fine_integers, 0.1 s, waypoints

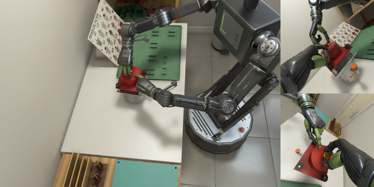R 614 -143 990, -1 -1 -100, 63 78 -1, 24, tips 15 29 124, 24 68 125, 6 67 125, -10 40 65, -21 39 59. L 594 -48 937, 22 -54 -81, -31 75 -58, 0, tips 33 -78 95, 29 -109 121, 5 -40 64, -10 -38 58, -22 -37 55. Base. Camera 823 773 2087, -15 -55 -82, -92 38 -9
61370,-14278,98994,-10411,-29573,195,2407,1510,2865,12359,2378,6797,12505,639,6747,12486,-1002,4026,6525,-2138,3931,5908,59373,-4820,93713,-5536,28322,-9051,0,3268,-7807,9459,2896,-10929,12110,547,-4001,6359,-977,-3803,5836,-2226,-3736,5465,0,0,0

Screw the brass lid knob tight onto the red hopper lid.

61384,-14218,99022,-10920,-29409,55,474,1767,5301,11450,2174,5593,12155,529,5681,12027,-1003,4022,6275,-2123,3930,5690,59335,-4712,93373,-5722,28442,-8733,0,3283,-7894,9504,2888,-10348,12316,544,-4003,6351,-978,-3809,5825,-2202,-3761,5502,3,11,-3
